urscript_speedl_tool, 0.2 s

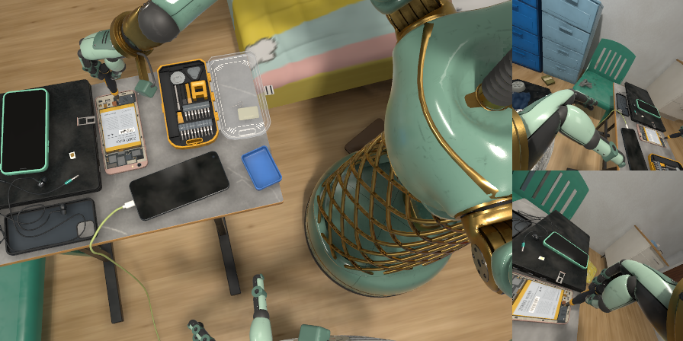R -239 734 395, -11 99 1, -97 -11 23, 5, tips 13 30 104, 20 49 105, 5 47 105. L -35 641 27, -38 45 81, 78 -32 54, 81, tips 13 10 103, 18 -89 104, 3 -89 105. Camera 853, 0 95 30, 100 0 0

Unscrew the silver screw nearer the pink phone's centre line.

speedl(in_tool([0.003, 0.003, -0.004, -0.02, -0.14, 1.89]), a=5) # right
rq_move(255) # right
set_thumb([-0.007, -0.001, 0.000]) # right
set_index([0.000, 0.000, 0.000]) # right
set_middle([0.000, 0.000, 0.000]) # right
speedl(in_tool([-0.002, -0.001, -0.003, 0.00, 0.00, 0.00]), a=5) # left
rq_move(0) # left
set_thumb([0.000, 0.000, 0.000]) # left
set_index([0.000, 0.000, 0.000]) # left
set_middle([0.000, 0.000, 0.000]) # left
